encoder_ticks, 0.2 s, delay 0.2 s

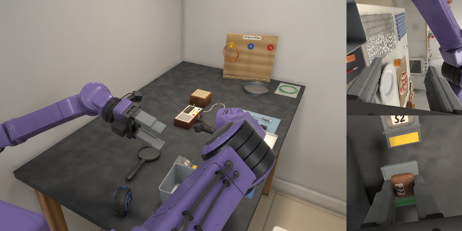R joints 103 22 36 52 127 69 -95, 653 -248 30, 3 20 -98, 99 -12 0, 30. L joints 62 18 122 86 99 63 3, 497 -139 249, -16 -96 -25, -31 -19 93, 64. Torso joints 717. Camera -11 -361 655, 80 29 -53, 34 -94 0
3216,2300,2460,2643,3498,2836,965,30,2751,2254,3432,3031,3174,2763,2078,64,717

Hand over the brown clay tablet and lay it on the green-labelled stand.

3214,2299,2460,2640,3498,2837,964,45,2751,2254,3432,3031,3174,2763,2078,64,717
